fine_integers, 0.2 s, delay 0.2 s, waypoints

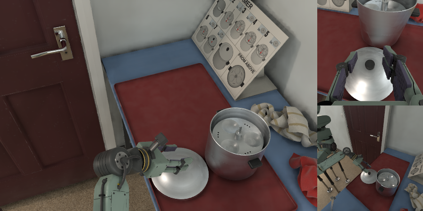R 726 -144 122, 80 -11 -59, -14 -99 0, 54. Camera 351 -474 914, 44 49 -75, 74 -67 0
72624,-14362,12170,27381,-1831,13916,5387

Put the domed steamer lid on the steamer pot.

72624,-14298,11809,27445,-1797,13885,5388
